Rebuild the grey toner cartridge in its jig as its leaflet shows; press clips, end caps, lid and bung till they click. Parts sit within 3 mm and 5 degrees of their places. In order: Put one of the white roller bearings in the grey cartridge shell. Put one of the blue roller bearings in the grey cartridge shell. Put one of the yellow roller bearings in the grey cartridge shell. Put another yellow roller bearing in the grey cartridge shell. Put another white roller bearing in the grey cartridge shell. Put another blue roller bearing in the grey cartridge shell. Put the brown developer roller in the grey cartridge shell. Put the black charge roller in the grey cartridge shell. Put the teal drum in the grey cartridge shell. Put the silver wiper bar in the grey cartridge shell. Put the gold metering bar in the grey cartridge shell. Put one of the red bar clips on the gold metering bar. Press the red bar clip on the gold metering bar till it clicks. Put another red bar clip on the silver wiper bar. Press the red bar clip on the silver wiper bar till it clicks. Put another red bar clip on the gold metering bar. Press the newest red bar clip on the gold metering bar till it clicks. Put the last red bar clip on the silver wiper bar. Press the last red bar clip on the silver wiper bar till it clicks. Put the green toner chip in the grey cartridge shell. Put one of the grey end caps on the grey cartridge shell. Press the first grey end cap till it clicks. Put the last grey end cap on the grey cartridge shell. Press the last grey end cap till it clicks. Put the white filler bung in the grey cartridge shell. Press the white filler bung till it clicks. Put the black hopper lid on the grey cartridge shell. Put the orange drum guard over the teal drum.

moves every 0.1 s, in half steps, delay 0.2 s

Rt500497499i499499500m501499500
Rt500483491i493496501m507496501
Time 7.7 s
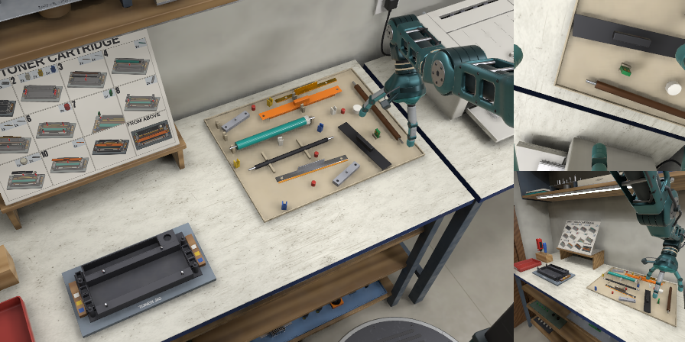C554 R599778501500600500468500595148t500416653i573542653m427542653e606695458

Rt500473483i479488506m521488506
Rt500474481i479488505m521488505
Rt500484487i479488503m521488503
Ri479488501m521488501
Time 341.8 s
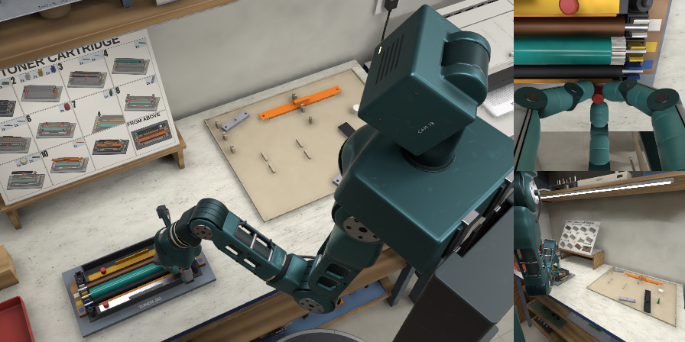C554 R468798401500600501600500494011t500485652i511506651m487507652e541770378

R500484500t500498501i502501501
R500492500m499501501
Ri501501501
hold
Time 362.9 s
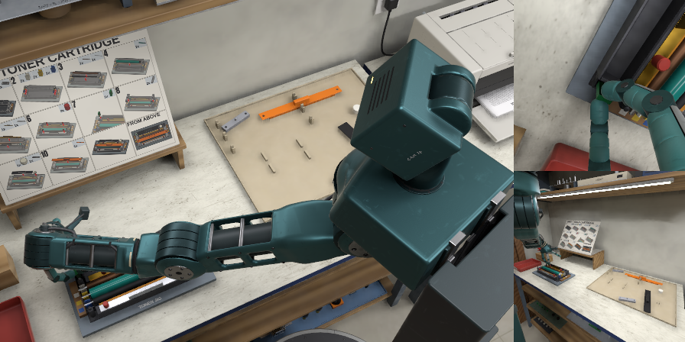C554 R407798401510599506545501411081t500378627i510506653m489506653e475734378

Ri509505500m496503500
Ri509505499m495503500
R500500500i506504500m498501500
Ri501500501m501499500
Ri497498501
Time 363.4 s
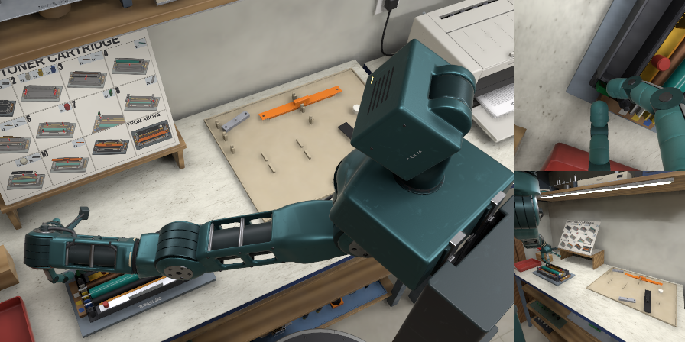C554 R407798401510599506545501411087t500378627i515509652m487508653e475734378

Ri495497500m501499500
Ri494497499
Ri491495498
Ri488493496
Ri486492495
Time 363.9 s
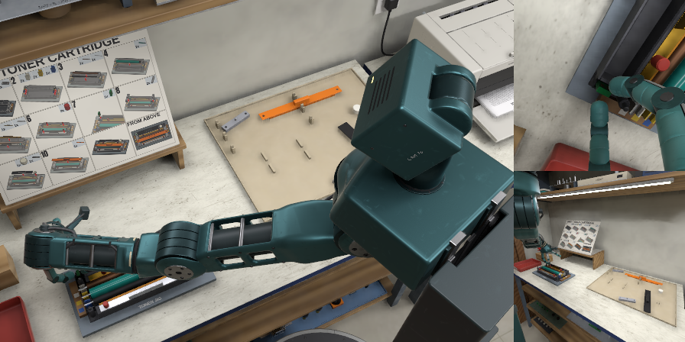C554 R407798401510599506545501411088t500378627i517510654m487508653e474734378

Ri485491493
R496500499i484491491
R494488498i487492492
R494476498i494496495
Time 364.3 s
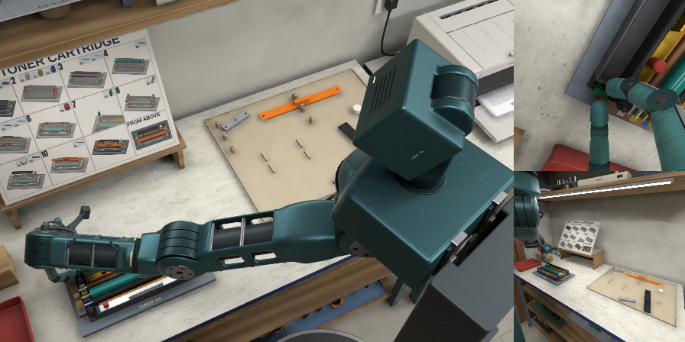C554 R408798401511599506545501411086t500378627i514508654m487508653e475734378

R498470499i507504503
R502470501500502500500i511506505
R502480501i509505505
Ri506503503
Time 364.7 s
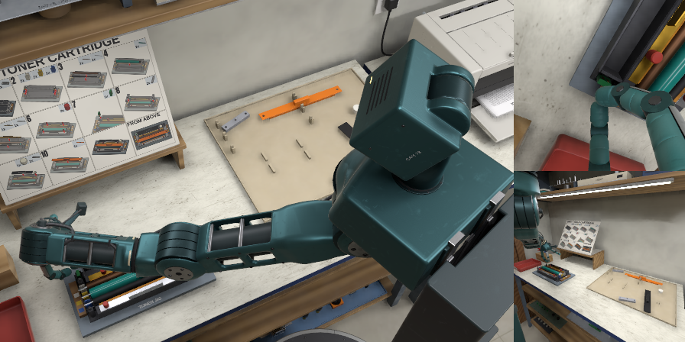C554 R406793400510599506545501411080t500378627i506503649m487508653e475734378

R500500500
hold
hold
Rt500516515
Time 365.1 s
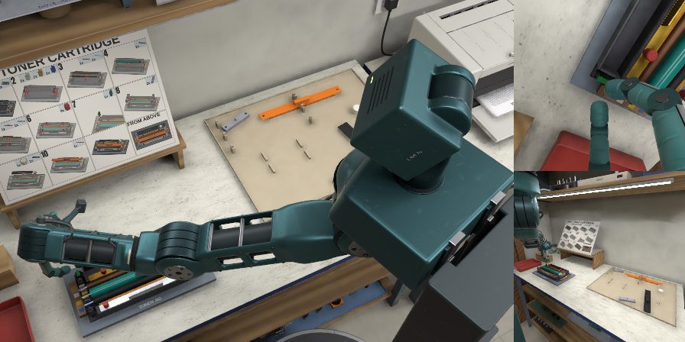C554 R406791401510599506544501410085t500378627i513508652m487508653e475734378

Rt500530523
Rt500528519
Rt500520510
Rt500517505
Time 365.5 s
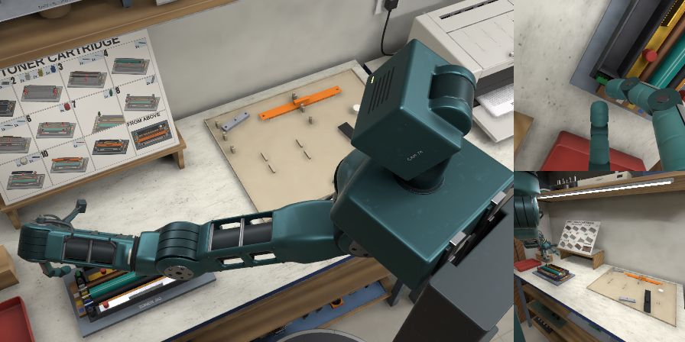C554 R407791401510599506544501410071t500399645i513508653m487508653e475734378

Rt500518503
Rt500515502
hold
hold
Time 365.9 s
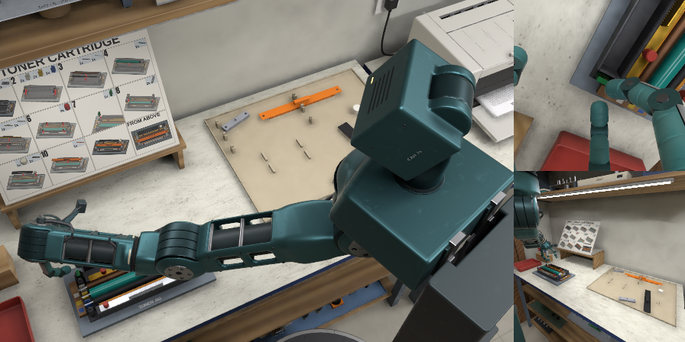C554 R407791401510599506544501410057t500420652i513508653m487508653e475734378

hold
R513490512
R533480526500502500500
R560484543500504500500
R581494551500504500500
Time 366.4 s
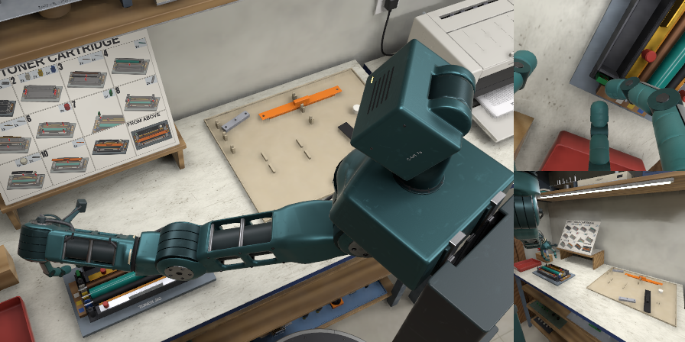C554 R407791401510599506544501410052t500428653i513508653m487508653e475736378

R598500556500506500500
R608500556500506500500
R613500555500508500500
R613502555498510499500
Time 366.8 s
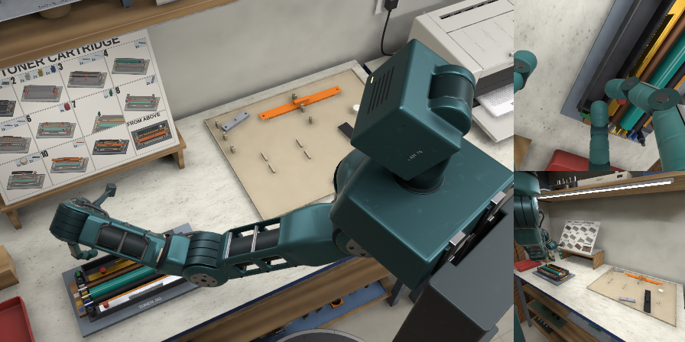C554 R423788411509599505541501409052t500428653i513508653m487508653e487753383

R612502557498510499500
R613502559498510499500
R608500566500512500500
R603500570500514500500
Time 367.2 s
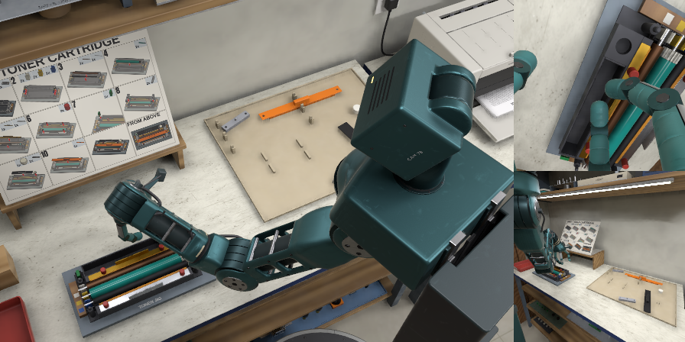C554 R448788422508600504535501406052t500428653i513508653m487508653e503766388

R597502578500514500500
R590502587498516499500
R578500596500518500500
R568500604500520500500
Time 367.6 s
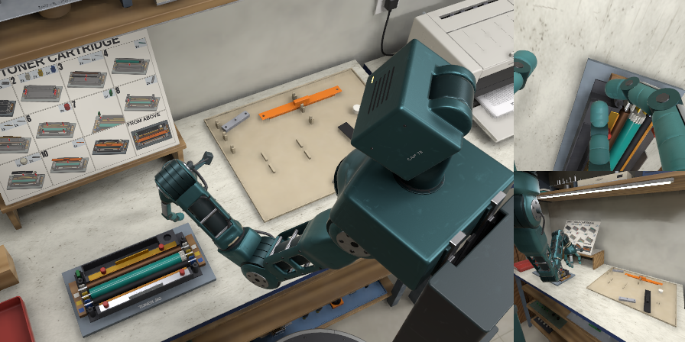C554 R470788436507600503526501403052t500428653i513508653m487508653e516772393

R556500610500520503500
R545500614500520503500
R536502617500520503500
R528500622500522503500
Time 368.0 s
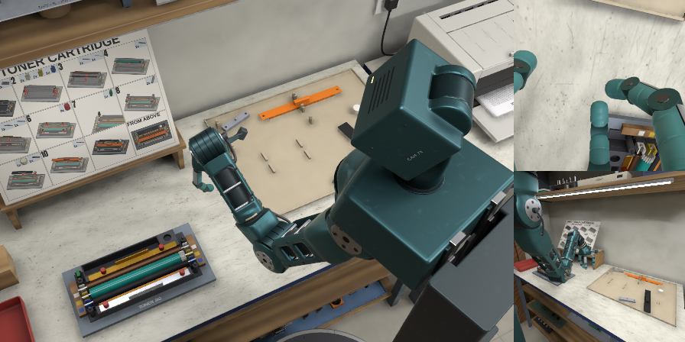C554 R486788458506600501512500401052t500428653i513508653m487508653e522771403

R522500622502522504500
R517500623503522502500
R515504622503522502500
R516508621502522504500
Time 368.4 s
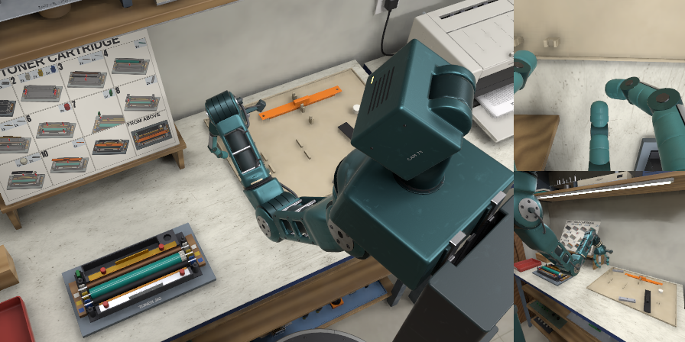C554 R493789483504600499496499400052t500428653i513508653m487508653e522764418

R517522609502520504500
R517536596503518502500
R513544571503516502500
R508542540503512502500
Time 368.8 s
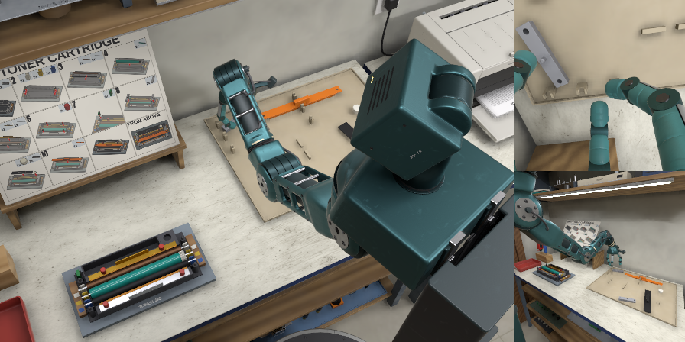C554 R498791508502600498480499402052t500428653i513508653m487508653e522749434

R501534516
R498516503504502501500
hold
hold
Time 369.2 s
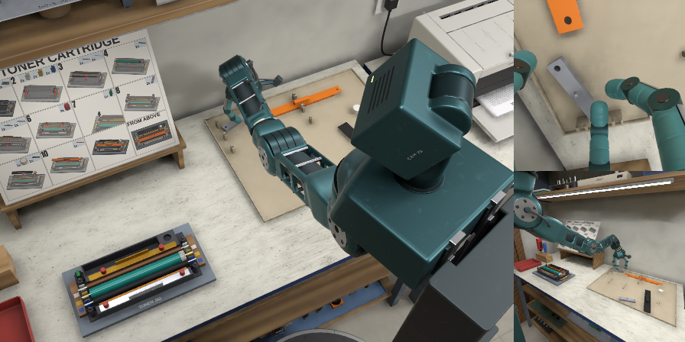C554 R501800518501600499472499404052t500428653i513508653m487508653e522740442

hold
hold
Ri510506500m490506500
hold
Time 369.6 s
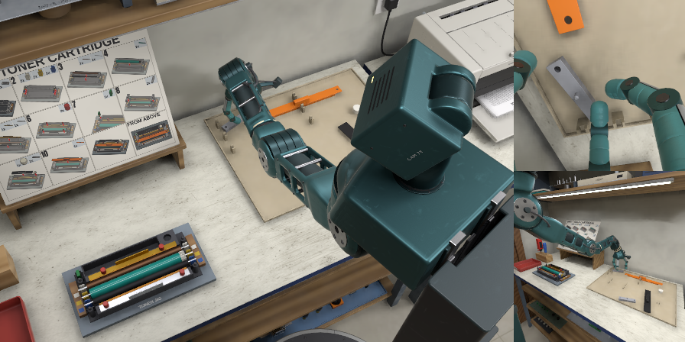C554 R500800518500600500472500404052t500428653i513508653m487508653e522741441

Ri520512505m481511505
Ri520512504m480512504
Ri520512503m480511503
Ri521512501m484509500
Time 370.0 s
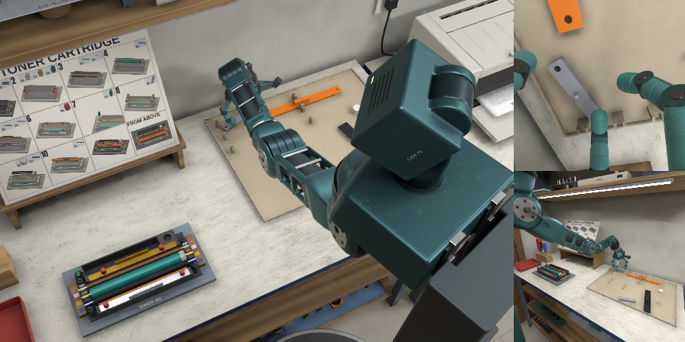C554 R500800518500600500472500404069t500428653i525514654m476514654e522741441

Ri521512499m485509498
R500500500i521512497m486508497
Ri521512495m486508497
Ri521512493m489506497
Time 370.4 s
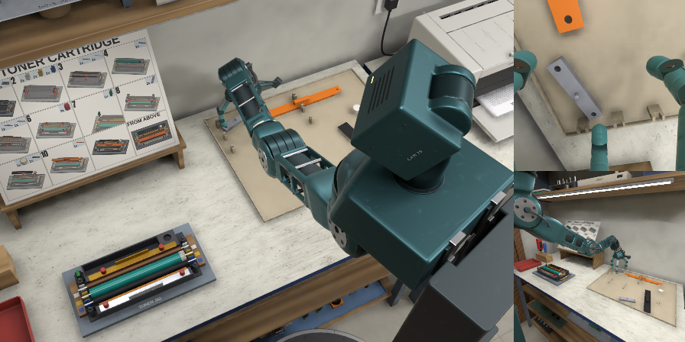C554 R500800518500600500472500404110t500428653i554531657m451528656e522741441

Ri520512491
Ri520511489
Ri519511487
Ri517510487
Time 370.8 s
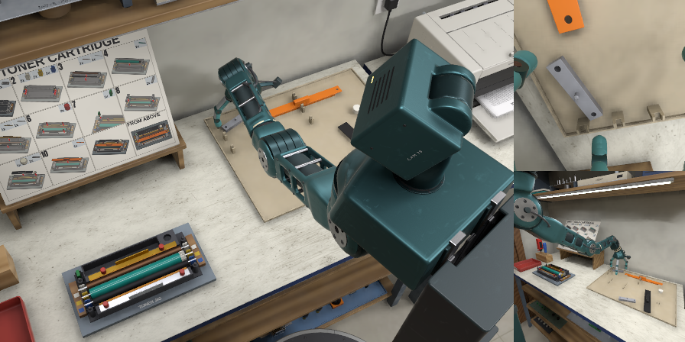C554 R500800518500600500472500404139t500429653i579546649m439535653e522741441

Rt500501500
hold
Ri502501498
hold
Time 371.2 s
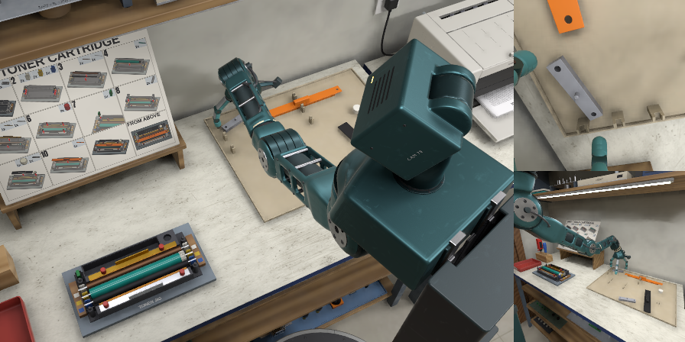C554 R500800518500600500472500404148t500429653i598556636m439535653e522741441

hold
Rt500501500
hold
R500502500
R500510500
R500520500
R500526500
R500528500
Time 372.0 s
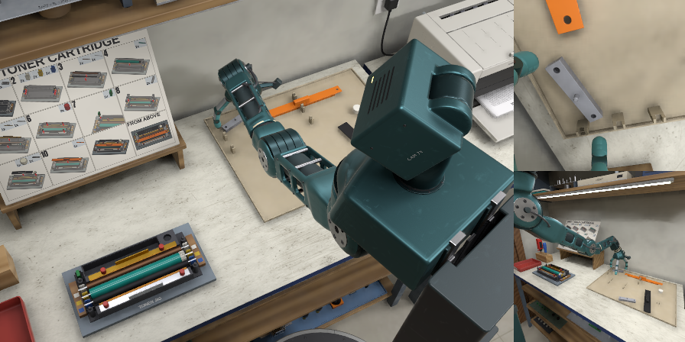C554 R500802518500600500472500404148t500430653i599557634m438536653e522741441

R499524502
R500516500
R498508499
hold
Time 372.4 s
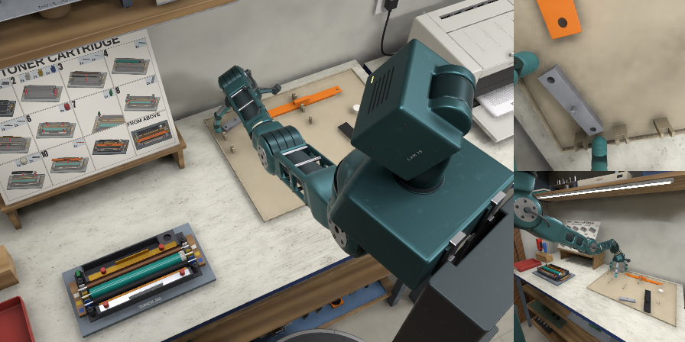C554 R500807518501600500472500404148t500430653i599557634m438536653e522739442

hold
hold
R500500500499500502500t500508500m510494500
hold
Rt500508500
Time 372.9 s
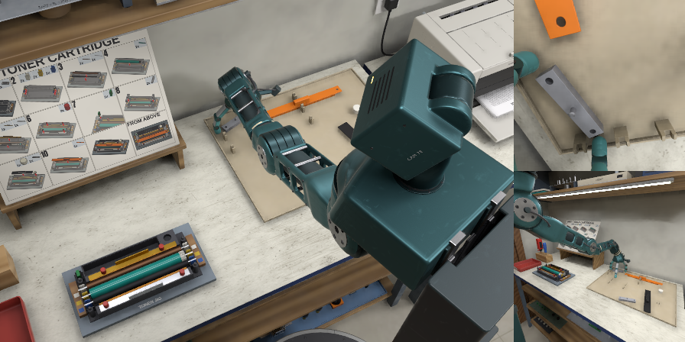C554 R500808518500600500472500404148t500430653i599557634m439535653e521739442

Rt500507499
Rm502499500
Rt500504498m503498500
Rt500504498m506497500
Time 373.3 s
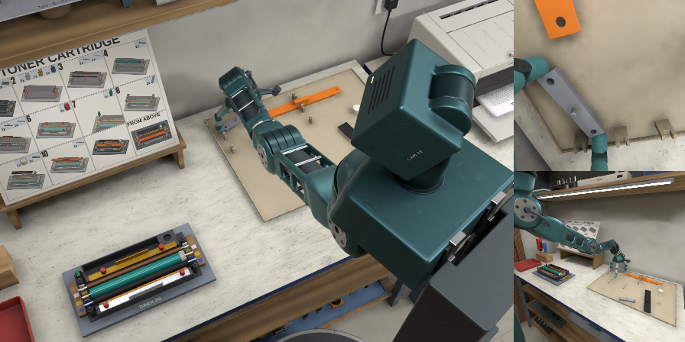C554 R500808518500600500472500404141t500440652i599557634m447531652e522739442

Rt500505498m508496500
Rt500508498m509495500
Rt500512499m511494500
hold
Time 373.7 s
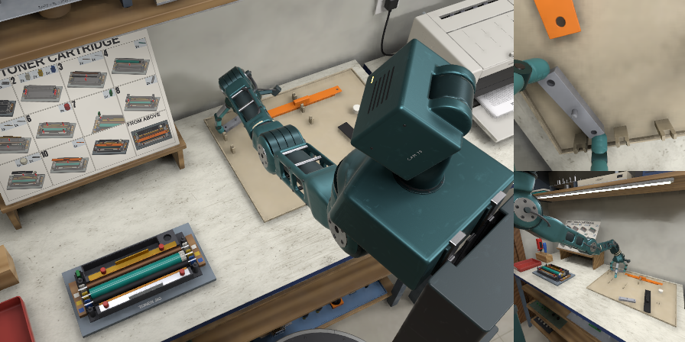C554 R500808518500600500472500404140t500441650i599557634m447531652e522739442

hold
R500484500t500506502m503498501
R501466498500498500500t500511502m505497501
R495442486500492500500t500515501m508495501
